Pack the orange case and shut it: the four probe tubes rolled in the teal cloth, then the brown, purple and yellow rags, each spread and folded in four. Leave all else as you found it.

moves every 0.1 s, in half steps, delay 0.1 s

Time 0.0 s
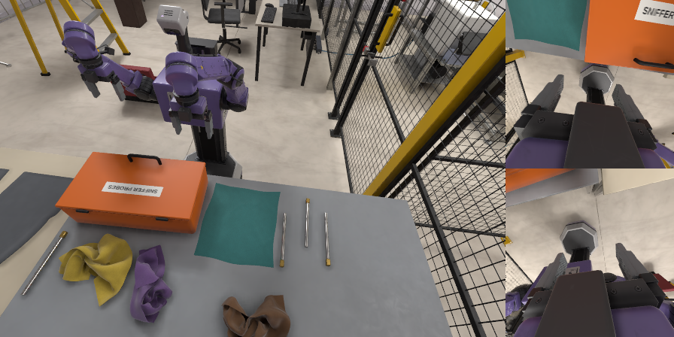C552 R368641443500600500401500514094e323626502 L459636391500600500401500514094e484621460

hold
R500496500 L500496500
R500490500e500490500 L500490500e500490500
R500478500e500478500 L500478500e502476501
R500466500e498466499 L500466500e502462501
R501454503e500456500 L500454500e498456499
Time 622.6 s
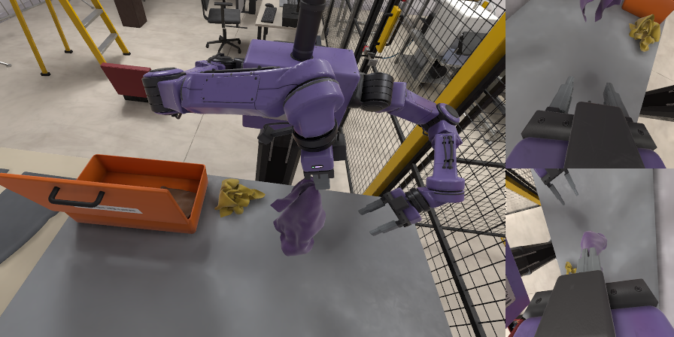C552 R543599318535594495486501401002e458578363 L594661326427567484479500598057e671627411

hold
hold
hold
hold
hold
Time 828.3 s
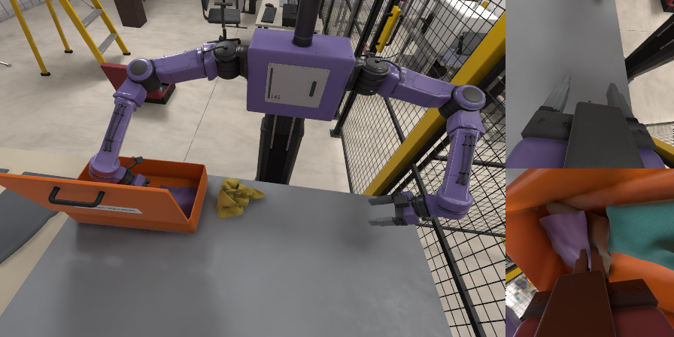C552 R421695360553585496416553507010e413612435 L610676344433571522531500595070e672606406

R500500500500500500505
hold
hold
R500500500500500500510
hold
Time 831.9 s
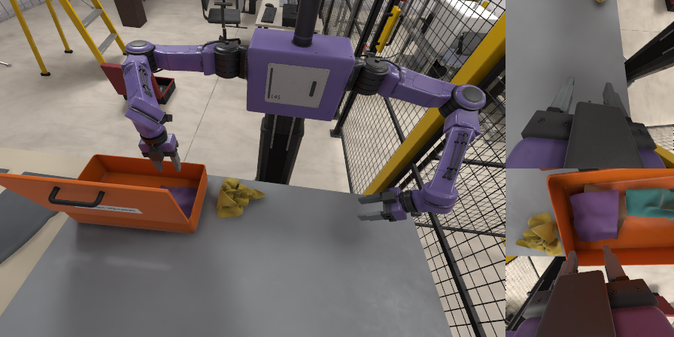C552 R444653367505600497400505491049e410602446 L598675347436574520529500596056e672606405

R581488502493468505500e501502465 L423500525497494492500
R581490502496468505500e505504458 L422498522497496492495
R579492498496466503500e506504452 L422500522499496493500
R576494495497466501503e507502450 L423500521498494495500
R575498492498466499500 L422502520498494495500e480500464
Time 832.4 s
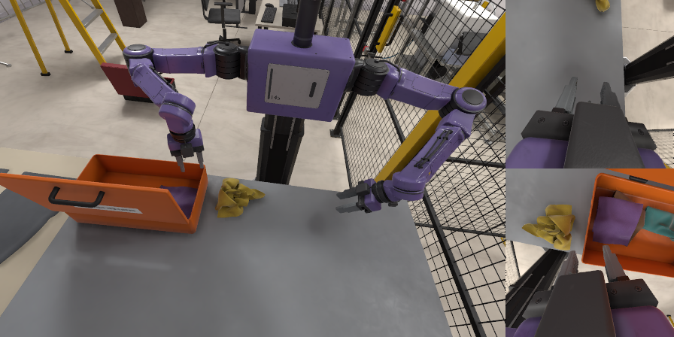C552 R462651367502600494406500466049e412602437 L581675353440578516525499597046e669606400

R573500491498468499500 L422504520497494492496e475508459
R571500490498468499500 L422504520497496492500e468506451
R571500490499468497503 L422506520497494492497
R571500490499466497500 L422506518499494493500
R570500489499466497500 L425506517499494493500
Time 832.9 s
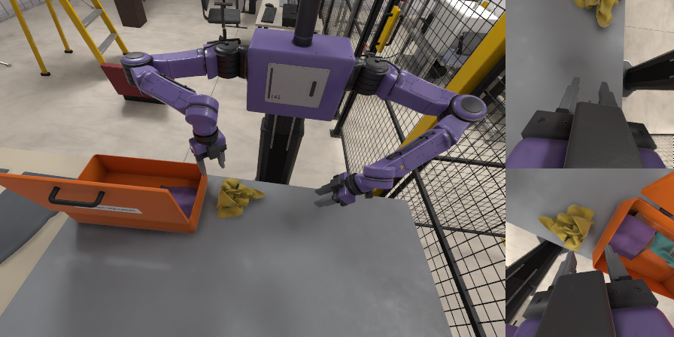C552 R479651365504600494418500443055e415602424 L563677357444582512521500598039e662606389

R560498491498470499500 L433504514498496495500
R550500493498476499500 L445502513498496495500
R535500497500484500500 L462502510
R523500498500490500500 L477500507
L489500504e494506495
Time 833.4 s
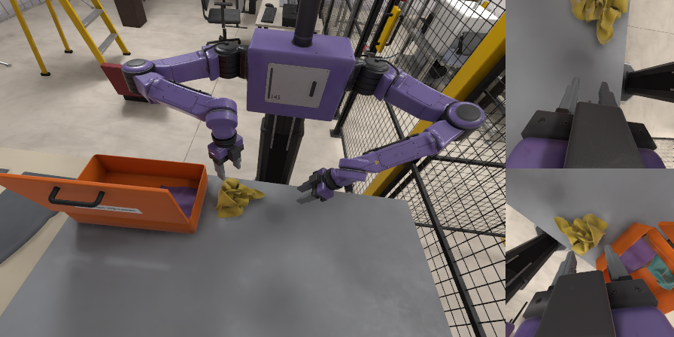C552 R490651363506600494430500428055e419602416 L550678360447584510518499598039e655605381

hold
hold
L500500500
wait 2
L499500502498502499500
R502500501 L497500505496504500497
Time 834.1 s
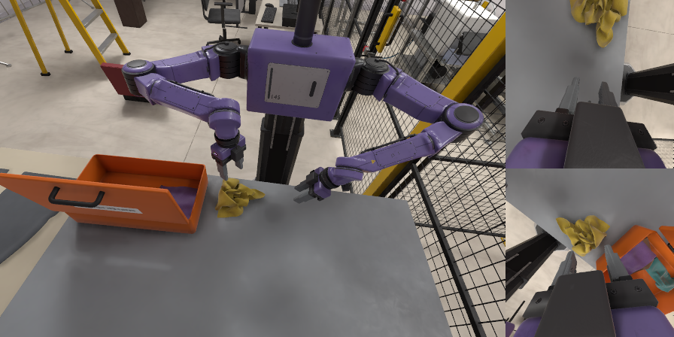C552 R491651363506600494432500427055e420602415 L549678360447584510518500598039e654606380

L493502510492508503500
L489502513487514505500
L487502518483520507500
L482502523479524507500
L481504526476526508500
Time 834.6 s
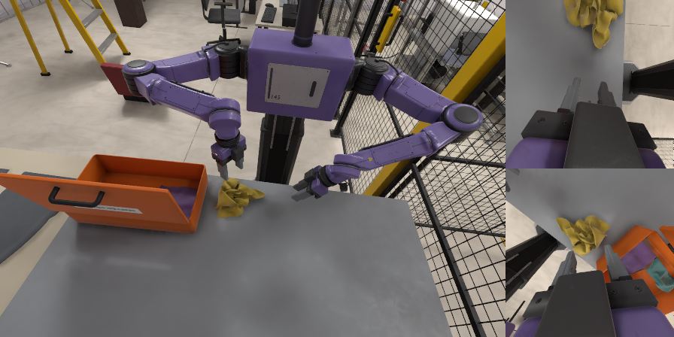C552 R491651363506600494432500427055e420602415 L547678363445583507527509596036e654606380

L481504526475526510500
L482504527475526510500
L482502527475526510497
L481502526476528508500e497518501
Re500508500 L481502526476528508500e496518500
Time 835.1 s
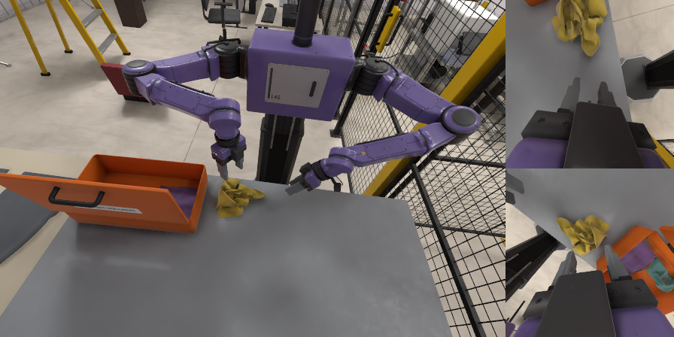C552 R491651363506600494432500427055e420602415 L543679369441580503545530584033e654609380

L479504525476526508500
L480506523475526510500
L482508518474526507500
L485510513474524507500
L487512505472524507500
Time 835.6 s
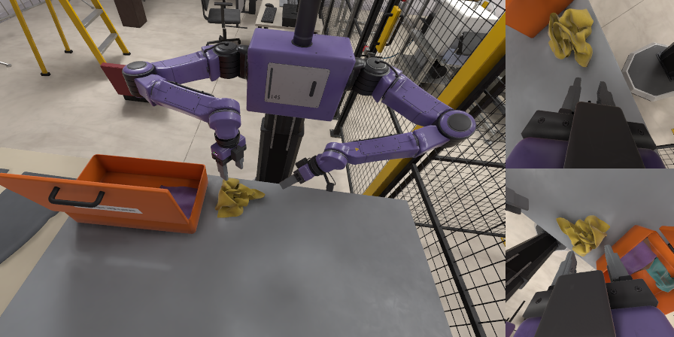C552 R491651363506600494432500427055e420603415 L538680374436577501559548566033e653612380

L487514500471524506497
L486516497471522506500
L486516497471522506500
L487514498471522506500
L487514500471522506500
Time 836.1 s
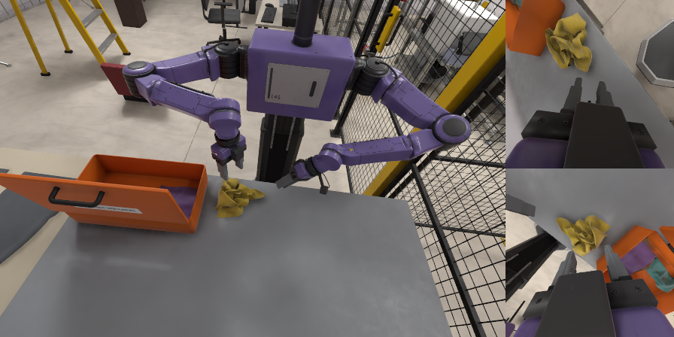C552 R491651363506600494432500427055e420603415 L535683374433574496565562544030e651615379

L487514500471522506500
L485514499471522504500
L487514498474518503500
L490510497479516503500
L494508499485510504500e502516505
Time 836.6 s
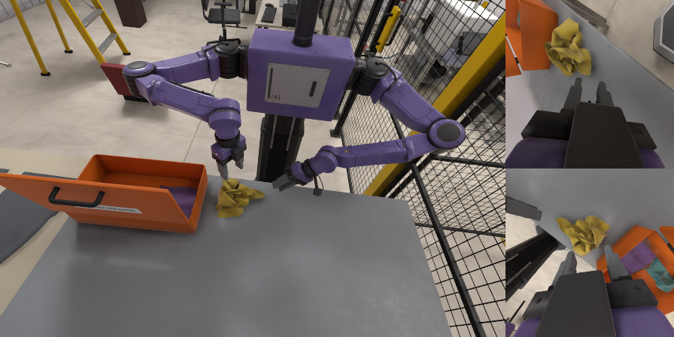C552 R491651363506600494432500427055e420603415 L532687374429570492568571517030e649618378

L496504498490506502500e504514506
hold
L500500500
hold
hold
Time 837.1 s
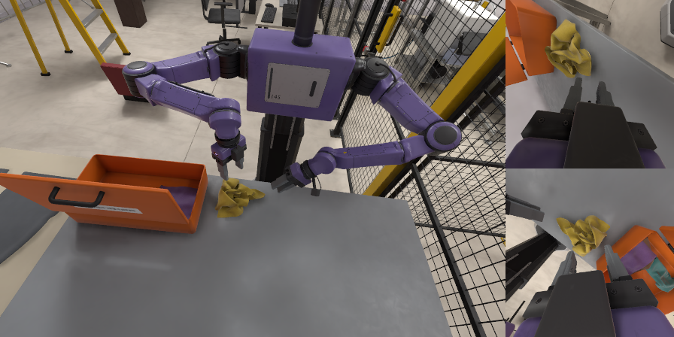C552 R491651363506600494432500427055e420603415 L531688374428569490568573508030e650620379

L497502501499502502497
L496504500501504503496
L491510500500506504500
L486512497500508509500
L479518497499510511500
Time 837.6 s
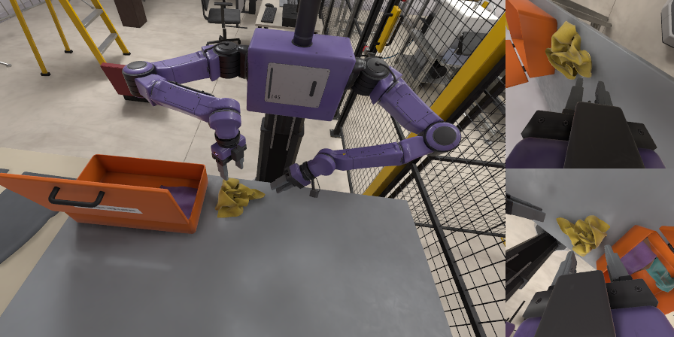C552 R491651363506600494432500427055e420603415 L530689374426566493566575506026e648621378

L475522497500512513496
L472524498499512511500
L470526497500508509500
L470524499499506506500
L469524500
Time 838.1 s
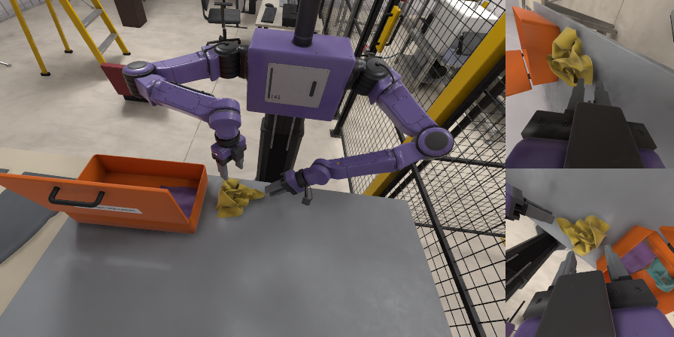C552 R491651363506600494432500427055e420603415 L523695373420560499560580501022e642624375

L473520500
L479516498
L485510499
L491506500
hold
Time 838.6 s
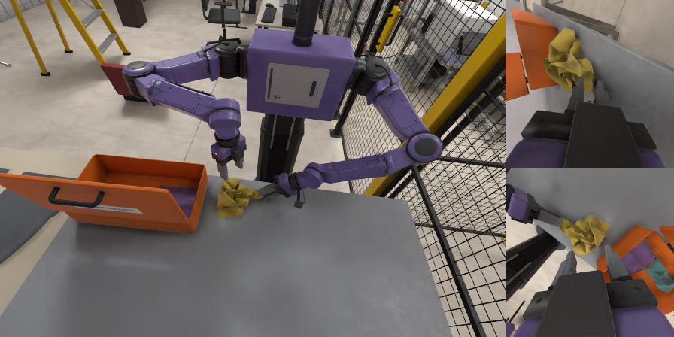C552 R491651363506600494432500427055e420603415 L519698373420560499560580501022e638627374

hold
L500500500
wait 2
L498502499500500500489
L496502500500500500478
hold
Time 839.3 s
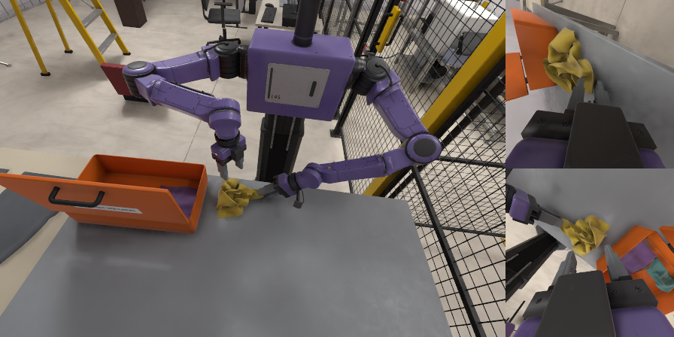C552 R491651363506600494432500427055e420603415 L518698373420560499560580501017e638628374

hold
L500500500
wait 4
L503496499501498498500
L508488497502498496500
L513476495501498494500
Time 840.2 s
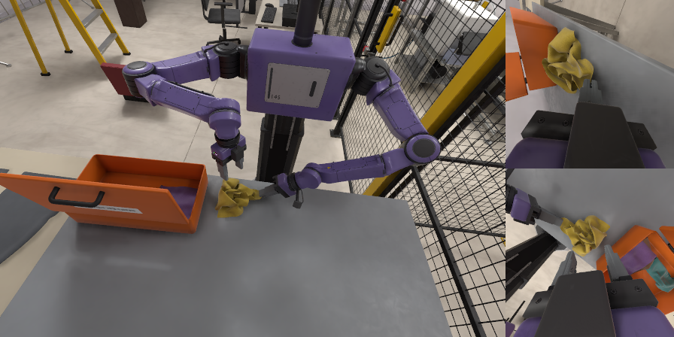C552 R491651363506600494432500427055e420603415 L518698373420561499561580502002e638628374

L521464494503498490500
L529448492504498487500
L534436490504496482500
L538430485505496480500
L538428485505494480500
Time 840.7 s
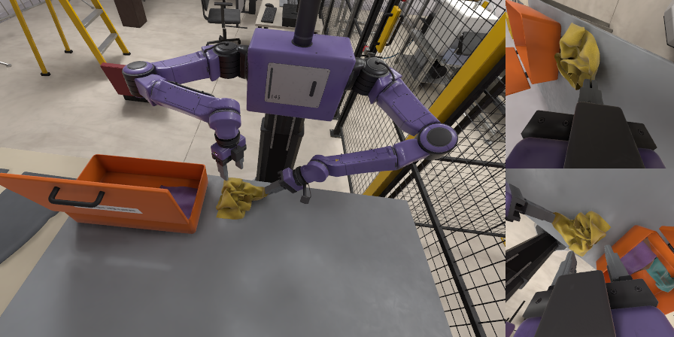C552 R491651363506600494432500427055e420603415 L525686370427568498568573505002e641612371

L540428482508494479500
L542430483508492479500e515408510
L542430478508490479500e514420516
L542430478508490479500e516432521
L543430476508490479500e517438524
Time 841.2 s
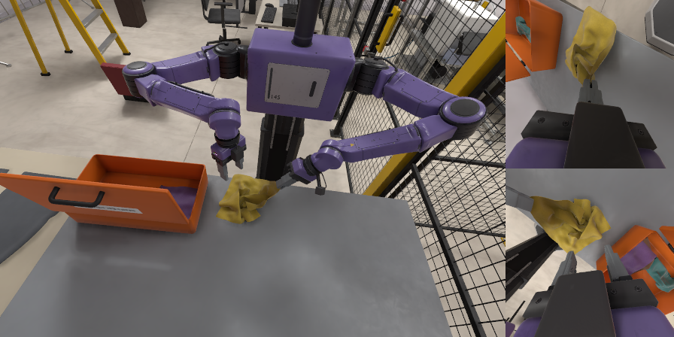C552 R491651363506600494432500427055e420603415 L534670365438579497578561514002e645593374

L542430478510490478500e517446524
R501500498498498499500 L542430478510490478500
R504500497497498496500 L542428478508490479500
R510502494496496494500 L543428476508490479500
R517504493494494490500 L544430474508488479500
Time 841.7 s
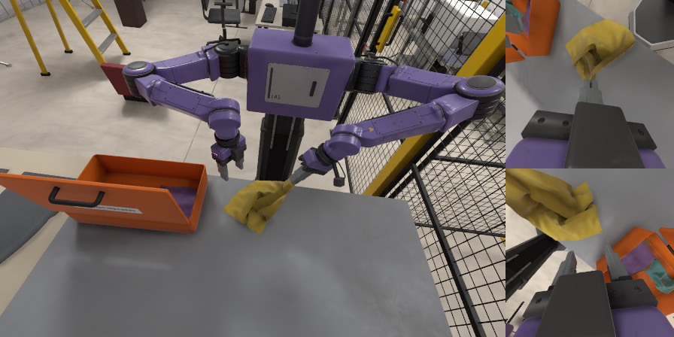C552 R492651363508599493433500426055e420603415 L544654360452587498585548524002e649581380

R524504487490490488500 L544430474510488480500
R528506484489488486500 L545432471507486481500
R531506482487486485500 L544432468506486483500
R533506483486486482500 L545434466506486483500e506474521
R533506483486486482500 L545434466506486483500e503476517
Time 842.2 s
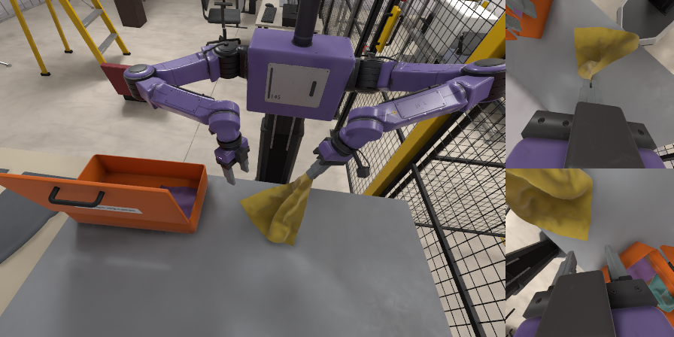C552 R498652359519597486440501420055e420606415 L554638354464593498587534535002e651574385

R534506481486486482503 L548434465506486483500
R536506480488486483500 L546434465505484485500
R539506479489488481500 L546434465505484485500
R539504479489488481500e507526495 L546434465505484485500
R542506478490488480500 L549434464505484485500
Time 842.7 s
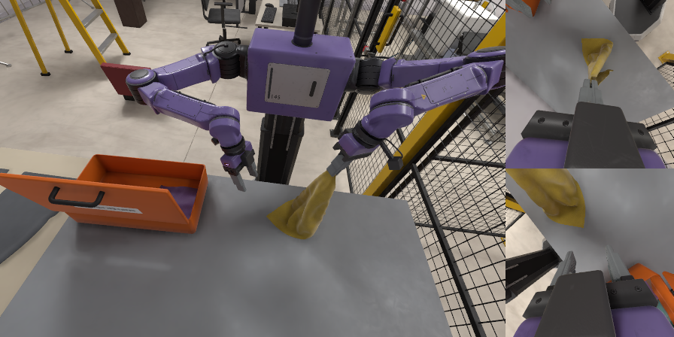C552 R507653354534592480448501414058e420611415 L564624346475597499586522547002e650568389

R542506478490488480500 L548434465505484485500
R543506476490488480504 L548436465504484482500
R544506479490488480500 L549436464504484482500
R544506479490488480504 L548436461504484482500
R544506479490488480500 L548438461502482483500
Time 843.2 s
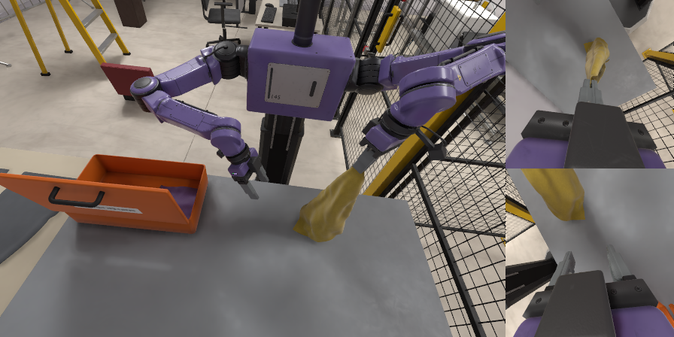C552 R515655350549585478457502410063e422615413 L574610339486599500582511556002e648562391

R543506476490488480500e513532491 L548440461502482483500
R542506478490488480500 L543448466501484485500
R542504478490488480500 L535456473500488487500
R537502483491490482500 L525470481501492489500
R529504485494492486503 L515480487
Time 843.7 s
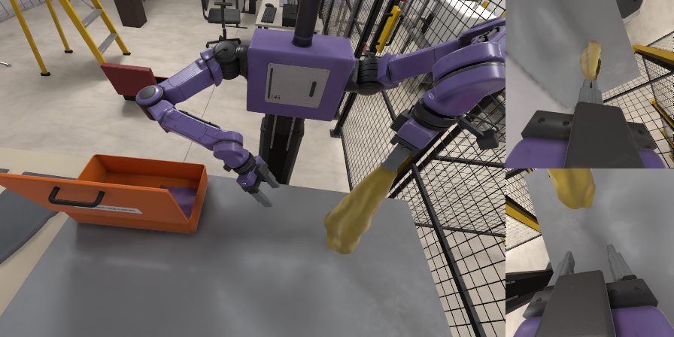C552 R525656345563574478466501406063e425621410 L584599331498600500575502566002e642556393

R520502490495494488500 L507490495
R512502493 L503496499501498498500
hold
hold
hold
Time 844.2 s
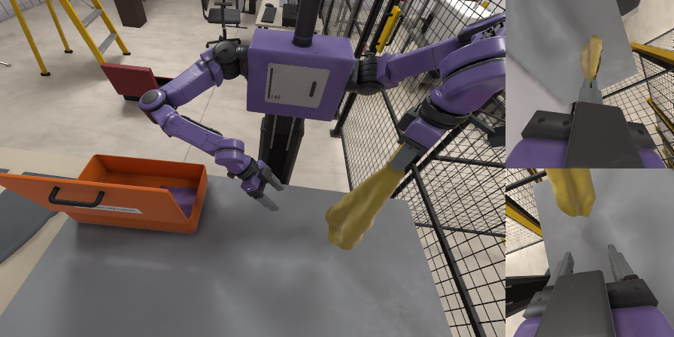C552 R529657343568569478469500405066e427624409 L585597330500600500574500567002e640554393

L500500500
hold
hold
hold
hold
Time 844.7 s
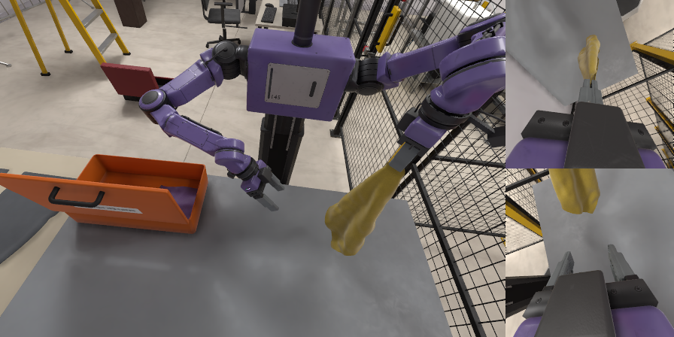C552 R529657343568569478469500405066e427624409 L585597330500600500574500567002e640554392

hold
hold
hold
hold
hold
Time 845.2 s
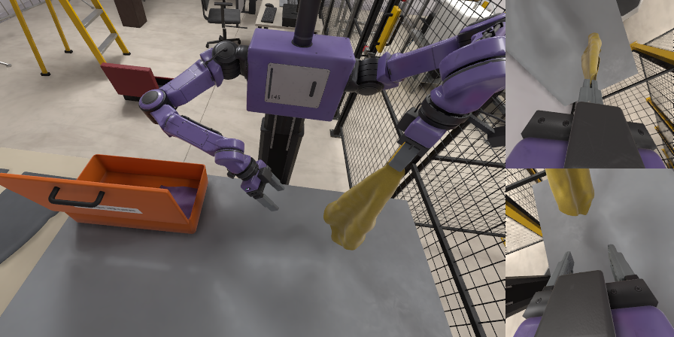C552 R529657343568569478469500405066e427624409 L585597330500600500574500567002e640554392

hold
hold
hold
hold
hold
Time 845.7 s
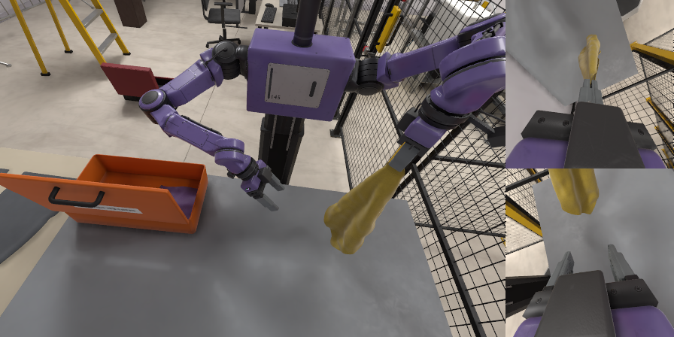C552 R529657343568569478469500405066e427624409 L585597330500600500574500567002e640554392

hold
hold
hold
hold
hold
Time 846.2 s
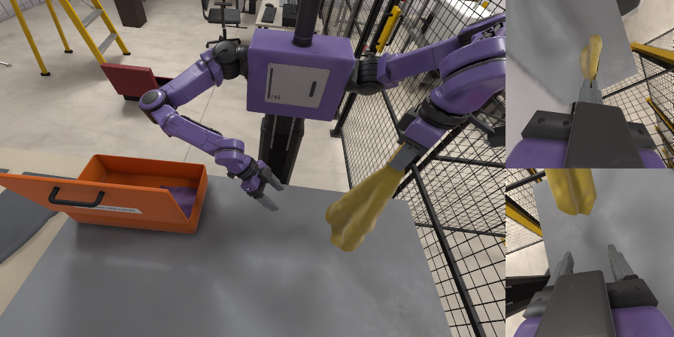C552 R529657343568569478469500405066e427624409 L585597330500600500574500567002e640554392

hold
hold
hold
hold
hold
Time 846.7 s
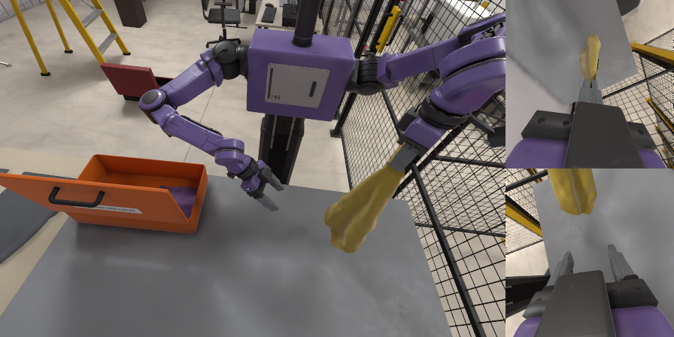C552 R529657343568569478469500405066e427624409 L585597330500600500574500567002e640554392

hold
hold
hold
hold
hold
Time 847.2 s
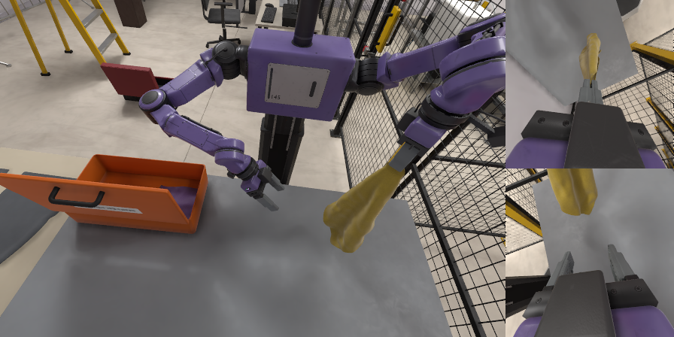C552 R529657343568569478469500405066e427624409 L585597330500600500574500567002e640554392

hold
hold
hold
hold
hold
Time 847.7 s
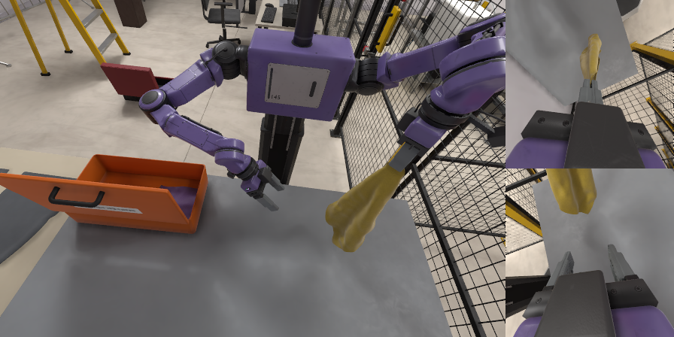C552 R529657343568569478469500405066e427624409 L585597330500600500574500567002e640554392

hold
hold
hold
hold
hold
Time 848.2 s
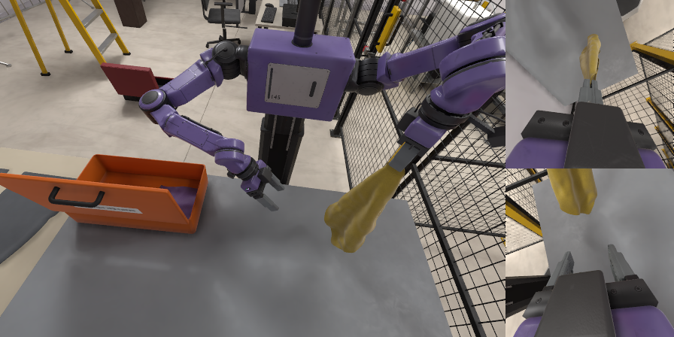C552 R529657343568569478469500405066e427624409 L585597330500600500574500567002e640554392

hold
hold
hold
R506500501
R512500503499500497496
R523500507
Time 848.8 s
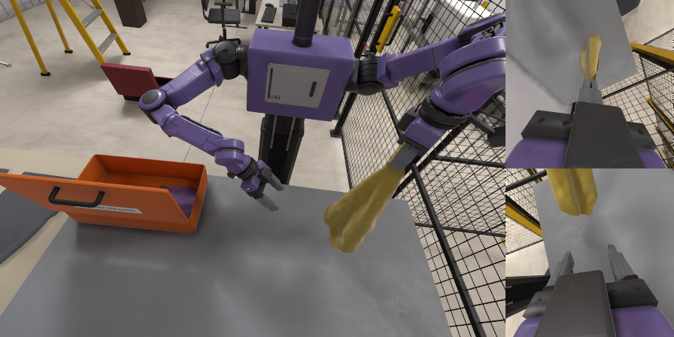C552 R529657343568569478469500405066e427624409 L585597330500600500574500567002e640554392

R535500510498500495497e513514491
R551500514498500495500e520518485
R563502517497502492496e524522483 Le504506495
R569500518497502492500e528520478
R571502519497502492497e528520478
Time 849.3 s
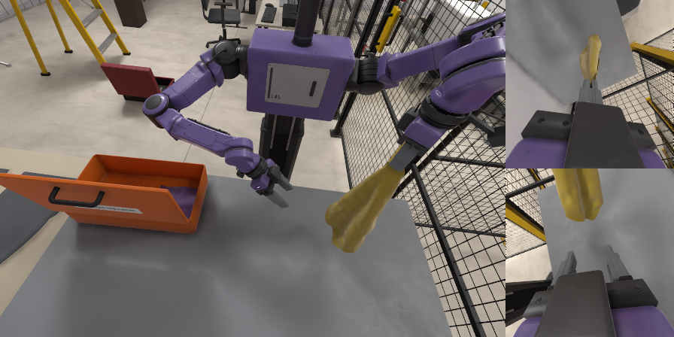C552 R539657345571566476468500405056e432628405 L585597330500600500574500567002e640555392

R569502518497502492500e533522478
R570502521495502491496
R568500520496502489500
R568500520498502490500
R561500516497502492500e536524484
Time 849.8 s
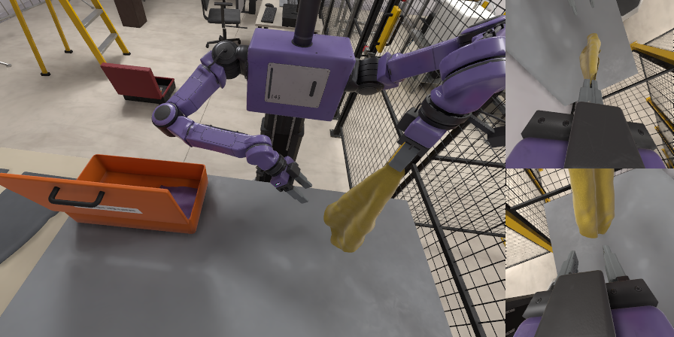C552 R554657349575561474467500406049e438632401 L585597330500600500574500567002e640555392

R549500513498502495500e533522487
R533500509497502496500
R520500505499502497497
R509500504
R504500502
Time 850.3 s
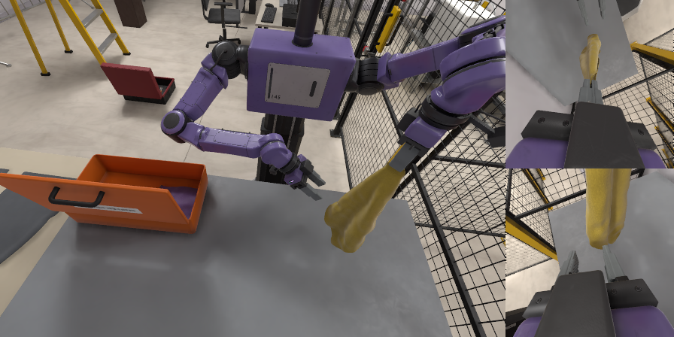C552 R564657352577557472466500406046e444636398 L585597330500600500574500567002e640555392

hold
hold
hold
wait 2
R498500499 L500500500500498500500
R496500498500498500500 L500500500500494500500
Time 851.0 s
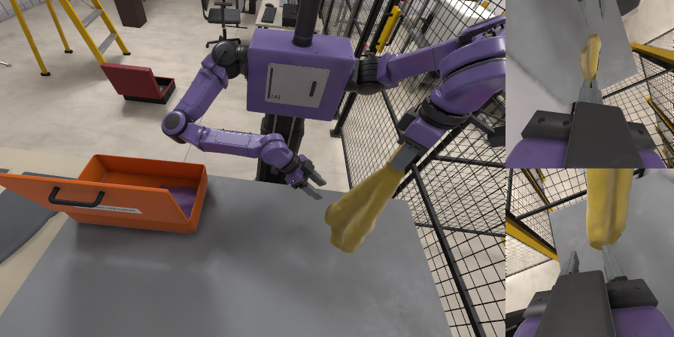C552 R565657352577557472466500406046e445636398 L585597330500600500574500567002e640555392

R494500499 L500500500500490500500
R490500497500496500500 L500500500500484500500
R487500496500494500500 L499500502500478500500
R483498494498492499500 L499498502500474500500
R481498493498492499500 L499498502500470500500
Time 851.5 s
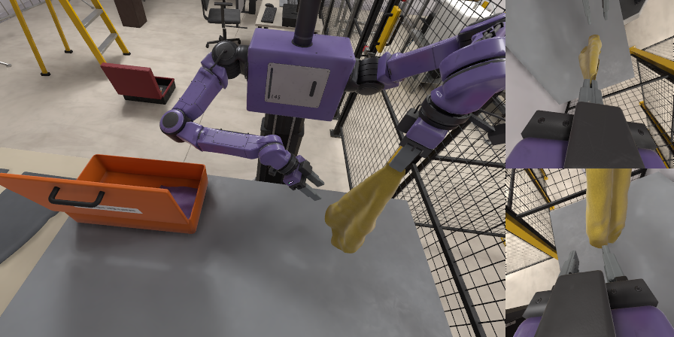C552 R563657351578557474468500405046e444635399 L585597330500600500566500575002e640554393

R481498493500492500500 L500500500500470500500
R482500491500492500500 L500500500500468500500
R485500490500492500500 L500500500500468500500
R487500489500492500500 L500500500500468500500
R486500487500492500500 L500498500500470500500
